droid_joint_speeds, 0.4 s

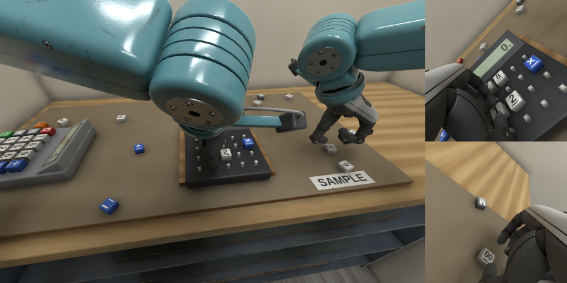R joints 153 32 -124 103 103 -107 148, 546 -270 894, 0 0 -100, -3 -100 0, 21, tips 16 21 106, 17 72 108, 6 43 74. L joints 149 13 -100 115 87 -85 108, 500 4 905, 0 1 -100, -99 -12 0, 7, tips 18 -31 107, 18 -61 108, 7 -44 63. Torso joints 84. Base. Head 0 40. Camera 265 0 1140, 76 0 -64, 0 -100 0

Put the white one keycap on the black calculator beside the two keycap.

[0.00, 0.00, 0.00, 0.00, 0.00, 0.00, 0.00, 0.78, 0.000, 0.000, 0.000, 0.000, 0.000, 0.000, 0.000, 0.000, 0.000, -0.01, 0.00, -0.01, 0.01, -0.01, 0.00, 0.01, 0.92, 0.002, 0.007, 0.006, -0.002, -0.017, 0.007, 0.000, 0.000, 0.000, 0.000, 0.000, 0.000, 0.000, 0.00, 0.00]
